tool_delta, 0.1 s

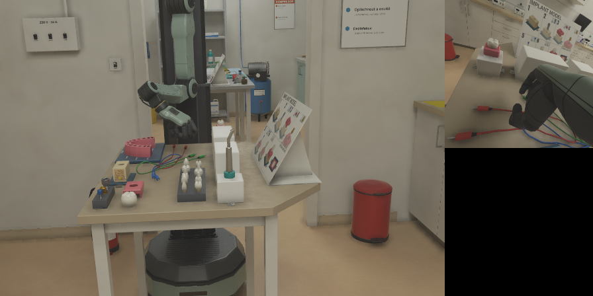R -183 485 1938, 9 97 21, 92 0 -39, 16, tips 22 31 128, 23 81 130, 8 52 89, -13 48 80. Base. Camera 550, -1 26 96, 100 3 0

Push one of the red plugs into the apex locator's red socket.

R523493524502503493501t500500500i500501500m500500500r500500500
